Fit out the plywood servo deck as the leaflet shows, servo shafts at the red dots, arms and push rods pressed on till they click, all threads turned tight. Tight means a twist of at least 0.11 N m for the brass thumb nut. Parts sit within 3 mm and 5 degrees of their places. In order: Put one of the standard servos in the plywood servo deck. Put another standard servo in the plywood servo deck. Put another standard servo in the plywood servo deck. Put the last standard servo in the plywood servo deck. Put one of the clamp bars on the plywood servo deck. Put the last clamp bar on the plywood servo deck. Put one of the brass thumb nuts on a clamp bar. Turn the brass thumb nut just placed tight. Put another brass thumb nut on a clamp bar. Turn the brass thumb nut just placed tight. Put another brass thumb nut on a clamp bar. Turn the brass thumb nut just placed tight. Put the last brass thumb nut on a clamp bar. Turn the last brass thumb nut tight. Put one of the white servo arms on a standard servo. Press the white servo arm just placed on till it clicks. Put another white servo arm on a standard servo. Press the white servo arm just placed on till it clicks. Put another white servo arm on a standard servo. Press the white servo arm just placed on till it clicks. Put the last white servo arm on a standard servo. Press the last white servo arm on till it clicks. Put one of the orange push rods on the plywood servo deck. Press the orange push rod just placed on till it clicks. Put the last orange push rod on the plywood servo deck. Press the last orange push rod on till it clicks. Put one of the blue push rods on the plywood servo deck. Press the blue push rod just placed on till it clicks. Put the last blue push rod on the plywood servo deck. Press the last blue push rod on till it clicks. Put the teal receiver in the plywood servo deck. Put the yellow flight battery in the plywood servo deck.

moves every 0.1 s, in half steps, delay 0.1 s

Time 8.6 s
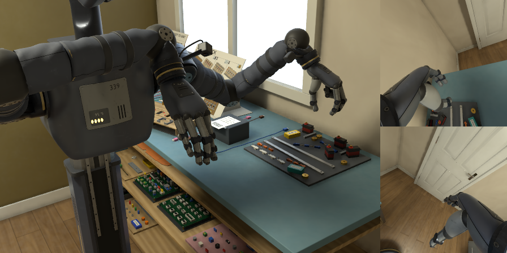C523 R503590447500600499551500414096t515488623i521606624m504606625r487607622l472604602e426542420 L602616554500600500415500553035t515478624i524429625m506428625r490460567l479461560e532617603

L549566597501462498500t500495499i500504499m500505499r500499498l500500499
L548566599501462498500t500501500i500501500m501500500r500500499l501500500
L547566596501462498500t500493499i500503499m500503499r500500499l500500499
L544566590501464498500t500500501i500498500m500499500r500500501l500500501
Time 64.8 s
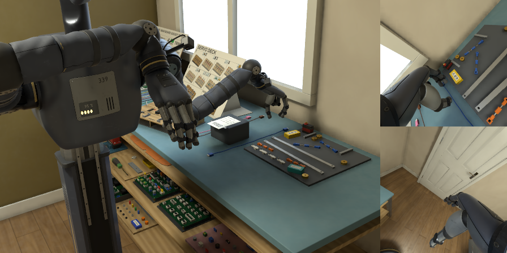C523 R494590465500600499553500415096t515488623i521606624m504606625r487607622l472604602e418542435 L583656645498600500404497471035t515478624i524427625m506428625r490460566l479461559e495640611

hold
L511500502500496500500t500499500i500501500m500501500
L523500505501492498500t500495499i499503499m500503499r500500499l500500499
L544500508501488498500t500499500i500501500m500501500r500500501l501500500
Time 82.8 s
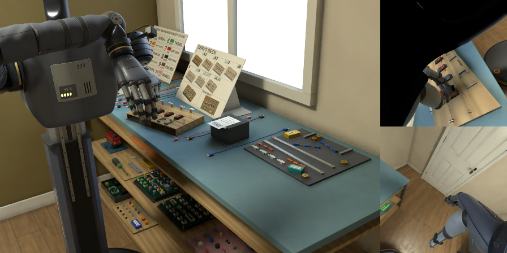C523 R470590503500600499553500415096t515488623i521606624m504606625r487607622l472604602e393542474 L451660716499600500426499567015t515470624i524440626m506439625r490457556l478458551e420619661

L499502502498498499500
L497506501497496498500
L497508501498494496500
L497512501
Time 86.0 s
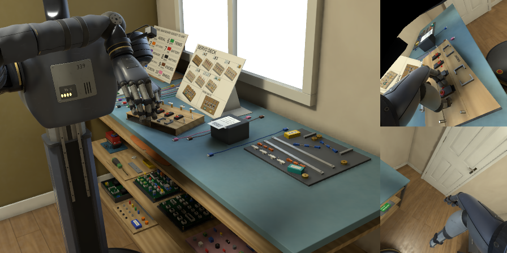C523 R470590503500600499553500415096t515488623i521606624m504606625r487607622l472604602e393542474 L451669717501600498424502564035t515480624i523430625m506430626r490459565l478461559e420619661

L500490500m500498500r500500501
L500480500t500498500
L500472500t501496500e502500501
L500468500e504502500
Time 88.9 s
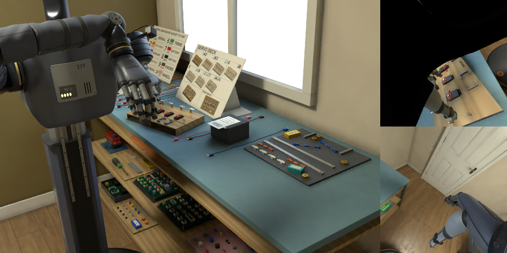C523 R470590503500600499553500415096t515488623i521606624m504606625r487607622l472604602e393542474 L453659716501600498423503564061t515506624i515402625m506456575r490460566l478461559e420619661

L570478465500484500500t500490494i500513485e519542476
L591472454500482500500t501488487i501511486e523542474
L606468449500478500500t500489485i501510490e517532480
L608466449499476502500t501490488i502510496e511522486
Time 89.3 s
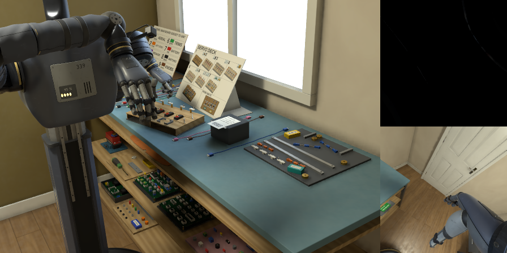C523 R470590503500600499553500415096t515488623i521606624m504606625r487607622l472604602e393542474 L469654708501600499416502554034t516488616i516423609m506456575r490460566l478461559e423627656

L608466446500476500500t501489493i501510499e520520491
L609466447498476499500t501491498i501505500
L611466448498478499500t501489499i500505500
L611466448500478500500t500499500i500501500m500500499
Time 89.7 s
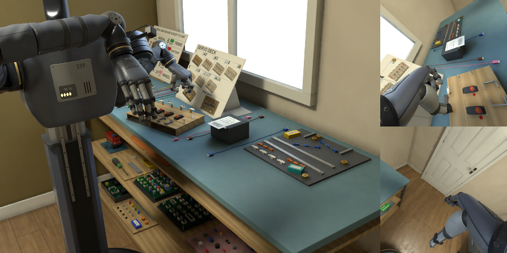C523 R470590503500600499553500415096t515488623i521606624m504606625r487607622l472604602e393542474 L493647697501600498408501538017t517476607i517432608m506456575r490460566l478461559e427631654

L609466447500476500500t500502499i501504498m500500498r500500498l501499499e557520502
L608466446500476500500t500501500i500502500m500500499r499500500l501500500e565518504
L609466447501476498500t500497500m500500501e570512508
L609466447501476498500i500501501m500500501r500500501l500500501e572506509
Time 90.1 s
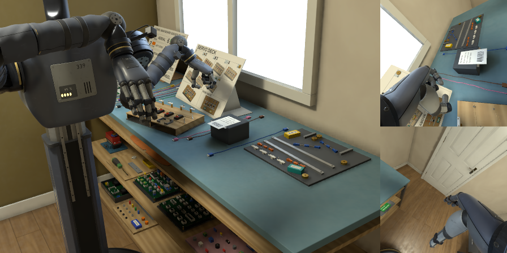C523 R470590503500600499553500415096t515488623i521606624m504606625r487607622l472604602e393542474 L516640685500600499402500522014t517475606i518435607m506456573r490460565l479461559e440635655

L608470446498476499500t500499500e577500507
L604478441500478500500t500498499i500504499m500500499r500500499l500500499e576502502
L599492434500478500500t501498500i500501500m499500500r500500501l501500500
L591508427500476500500t500498499i500502499m499500500r500500499
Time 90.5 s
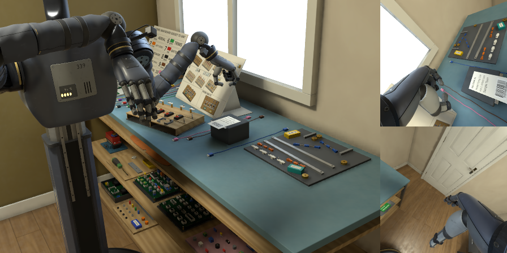C523 R470590503500600499553500415096t515488623i521606624m504606625r487607622l472604602e393542474 L539634673500600499400500505010t517472606i518437607m506457574r490460565l479461559e456635657

L584522420501476498500t501499500i500498500m500500501r500500501l500500501
L580534415501476498500t500499500
L579538412501478498500
L577542411500478500500
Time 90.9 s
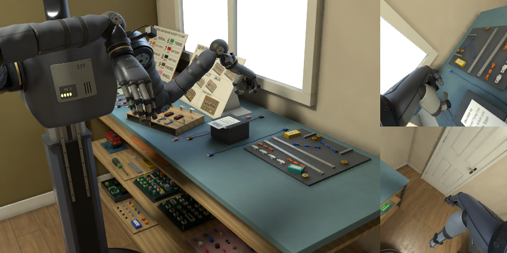C523 R470590503500600499553500415096t515488623i521606624m504606625r487607622l472604602e393542474 L557640656500600499401500487008t518470606i518436607m506457574r490460566l478461560e469638652

L577542411500476500500
L577542411500476500500
L578542409501478498500
L578542409501478498500
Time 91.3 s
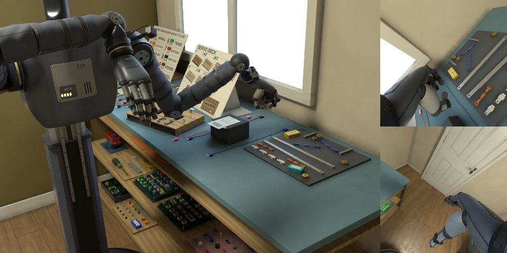C523 R470590503500600499553500415096t515488623i521606624m504606625r487607622l472604602e393542474 L574649637500600500405500470008t518470606i518435607m506457574r490460566l478461560e481641643

L577542411500476500500
L575544415500476500500
L570546419501480498500
L560548431501484498500
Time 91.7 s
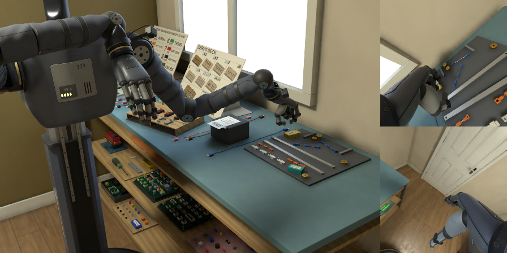C523 R470590503500600499553500415096t515488623i521606624m504606625r487607622l472604602e393542474 L591658618499600500411500454008t518470606i518435607m506457574r490460566l478461560e496641630

L546552448498486499500
L527554467498490499500
L512550484
L503538495
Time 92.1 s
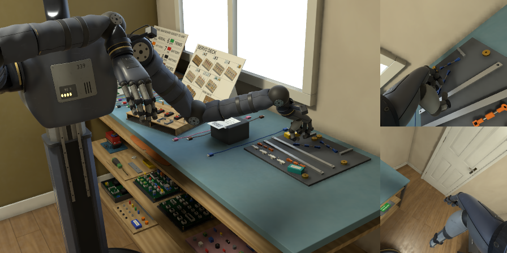C523 R470590503500600499553500415096t515488623i521606624m504606625r487607622l472604602e393542474 L600669608500600500416500446008t518470606i518435607m506457574r490460566l478461560e503639618

L498526499
hold
hold
L500500500
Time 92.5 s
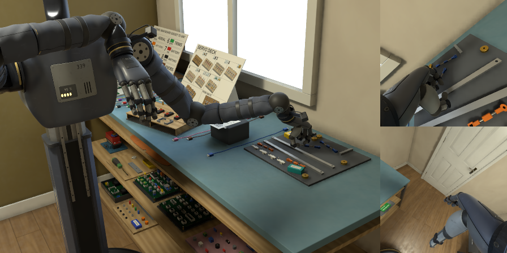C523 R470590503500600499553500415096t515488623i521606624m504606625r487607622l472604602e393542474 L600674608500600500416500446008t518470606i518435607m506457574r490460566l478461560e502641617

hold
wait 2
L500506500
L499512502
L497520501
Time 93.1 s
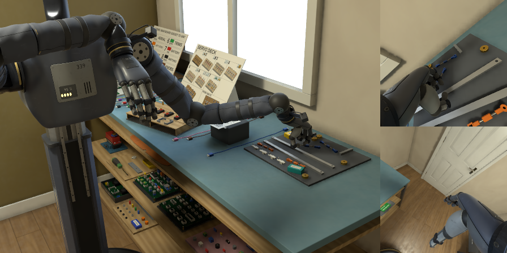C523 R470590503500600499553500415096t515488623i521606624m504606625r487607622l472604602e393542474 L600675608500600500416500446008t518470606i518435607m506457574r490460566l478461560e502641617

L498524499500502500500
L500524500
L500518500
L500512500
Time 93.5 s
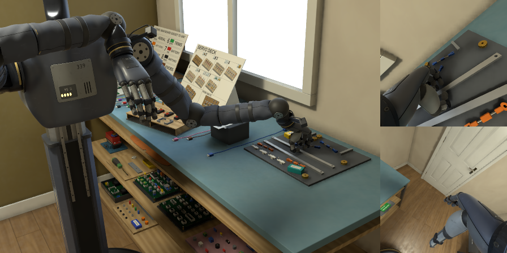C523 R470590503500600499553500415096t515488623i521606624m504606625r487607622l472604602e393542474 L600680608500600500415500447008t518470606i518435607m506457574r490460566l478461560e501641617

L500506500
L500502500
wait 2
Lt500495500i500504500
hold
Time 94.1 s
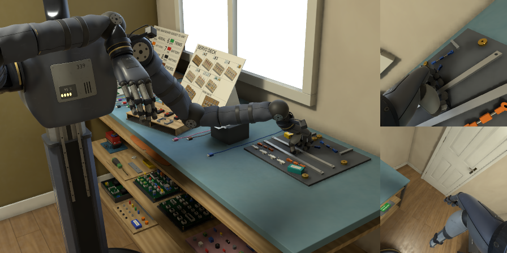C523 R470590503500600499553500415096t515488623i521606624m504606625r487607622l472604602e393542474 L600681608500600500415500447008t518470606i518436607m506457574r490460566l478461560e501642617

Li500504500
Li501504500
Li501504500
Lt500503500i500500501
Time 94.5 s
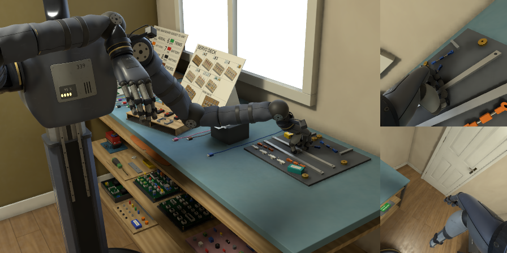C523 R470590503500600499553500415096t515488623i521606624m504606625r487607622l472604602e393542474 L600681608500600500415500447001t518465606i519441608m506457574r490460566l478461560e501642617

Lt500501499i500501499m500500499r500500499l501500499
Lt500498498i500502498m500500497r500500497l501500497
Li500504498
Lt500497499m500500497r500500497l501500497
Lm500500497r500500497l501500497
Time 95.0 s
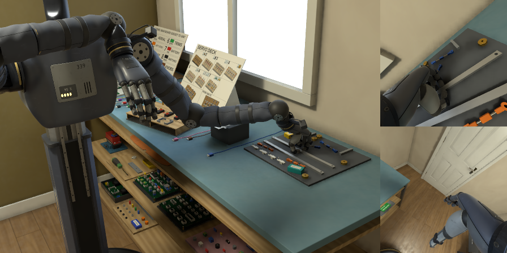C523 R470590503500600499553500415096t515488623i521606624m504606625r487607622l472604602e393542474 L600681608500600500415500447002t518466605i519441607m506457573r490460565l479461558e501642617

Lm500500497
Lt500497499m500500497r500500497l500500498
Lm500500497r500500497l500499498
L500496500m500500497
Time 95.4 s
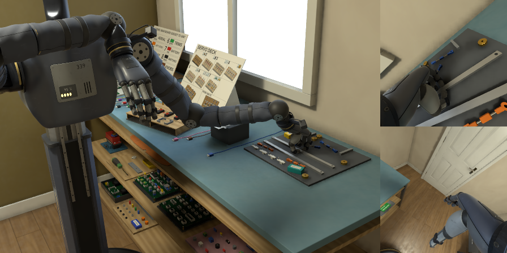C523 R470590503500600499553500415096t515488623i521606624m504606625r487607622l472604602e393542474 L600681608500600500415500447001t518466606i518442607m506456569r490460561l479461555e501642617

L500490500
L500480500i501504499m500499498r500499499l500499499
L500466500
L499450502e510490511
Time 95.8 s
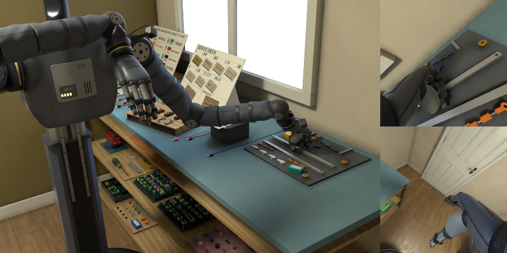C523 R470590503500600499553500415096t515488623i521606624m504606625r487607622l472604602e393542474 L600679608500600500415500447001t517465606i518442607m506456566r490460559l479460553e501641617

L497438505500498500500t500496499r500499499e512488514
L490432513
L479436527
L465444546500498500500
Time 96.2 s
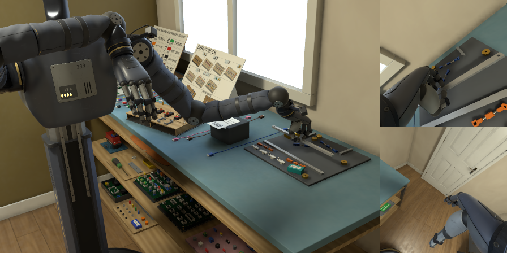C523 R470590503500600499553500415096t515488623i521606624m504606625r487607622l472604602e393542474 L599667609500600500416500446001t517465606i519442608m506455565r490459558l479459552e503640619

L449456565500496500500
L435466580500494500500
L429472590499494502500
L426474595501494503500
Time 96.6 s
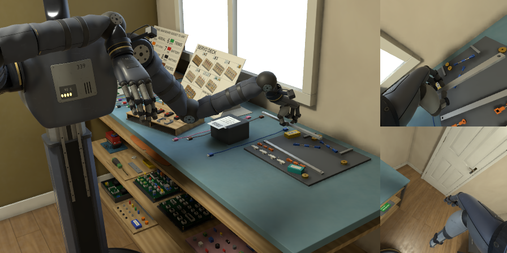C523 R470590503500600499553500415096t515488623i521606624m504606625r487607622l472604602e393542474 L589657622501600500417501444001t517465606i519442608m506455565r490459558l479459552e496641627

L425472597502494501500e440506548
L425474597500494500500e440502545
L426474595499494502500e443502540
L426474595501494503500
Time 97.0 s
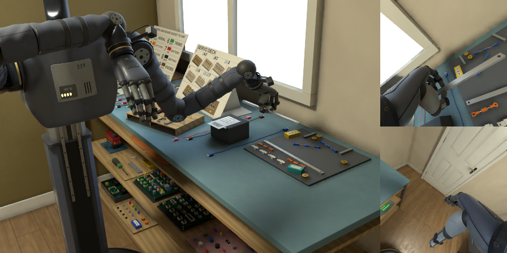C523 R470590503500600500553500415096t515488623i521606624m504606625r487607622l472604602e393542474 L573651642501600500420500441001t517465606i519442608m506455565r490459558l479459552e483643637

L424476594502494501500
L420480589500494500500
L414486581500494500500
L407494572502494501500
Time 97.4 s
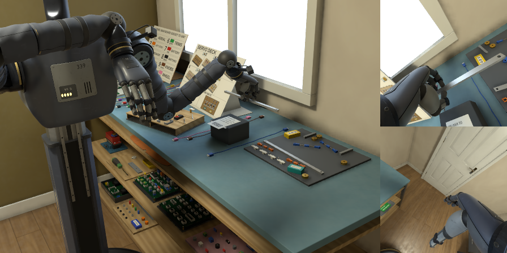C523 R470590503500600499553500415096t515488623i521606624m504606625r487607622l472604602e393542474 L556646662500600499422500437001t517465606i519442608m506455565r490459558l479459552e471644644

L401504566502494501500e416504507
L395512558500494500500e407504500
L390516555500494500500
L391518553500494500500
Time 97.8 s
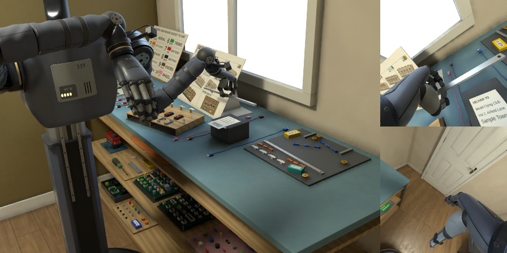C523 R470590503500600499553500415096t515488623i521606624m504606625r487607622l472604602e393542474 L538646675500600500425500434001t517465606i519442608m506455565r490459558l479459552e453645645

L391518553499494502500
L391516553501494503500e428500468
L390516555502492501500e465518446
L391518553500492500500e500532434
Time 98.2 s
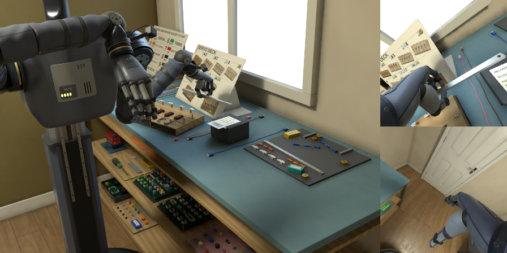C523 R470590503500600499553500415096t515488623i521606624m504606625r487607622l472604602e393542474 L512650688500600500428500431001t517465606i519442608m506455565r490459558l479459552e435645640

L392520551500494500500t501497499i500504498r499499499e523532444
L391520553501494503500e535526458
L397522550499494502500e539518474
L411524542499496502500e527508486
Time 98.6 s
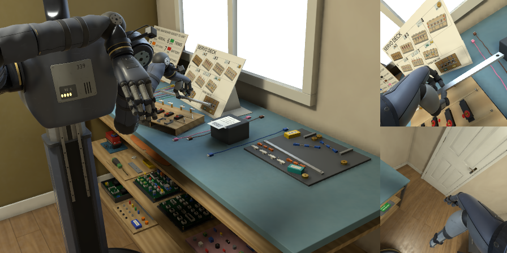C523 R470590503500600499553500415096t515488623i521606624m504606625r487607622l472604602e393542474 L488654700500600500431501427001t517465606i518442608m506455565r490458557l479459552e437651628

L434526532e516504493
L456528522502498501500e509504494
L476524513e504504493
L490518505
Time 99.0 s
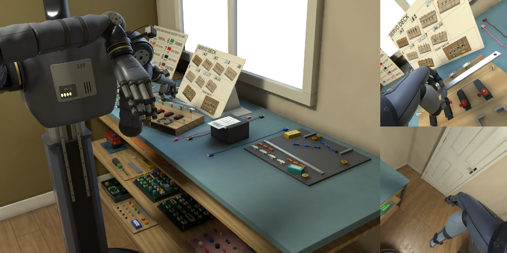C523 R470590503500600499553500415096t515488623i521606624m504606625r487607622l472604602e393542474 L473660707500600500433500426001t518465606i518442608m506455565r490458557l478459552e441652625

L499510502
hold
hold
hold
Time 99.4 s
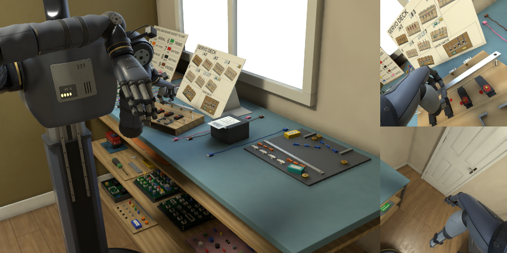C523 R470590503500600499553500415096t515488623i521606624m504606625r487607622l472604602e393542474 L472663708500600500433500426001t518465606i518442608m506455565r490458557l478459552e441653624

hold
hold
L498506499
L499514497
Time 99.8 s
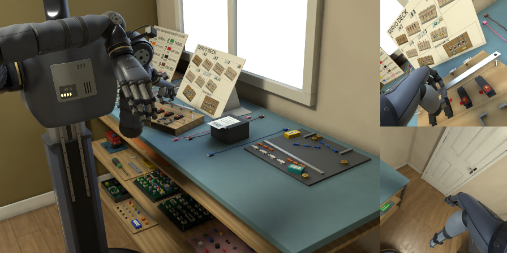C523 R470590503500600499553500415096t515488623i521606624m504606625r487607622l472604602e393542474 L472663708500600501433500426001t518465606i518442608m506455565r490458557l478459552e441653624

L499516497e510504492
L500514500e516504493
L500508500e512502496
hold
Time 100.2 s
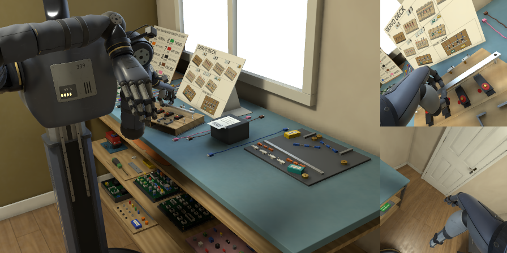C523 R470590503500600499553500415096t515488623i521606624m504606625r487607622l472604602e393542474 L472666708500600500433500426001t518465606i518442608m506455565r490458557l478459552e443654623

hold
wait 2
L500500500498500499500
L500500500499500497500
L499500502500500496500
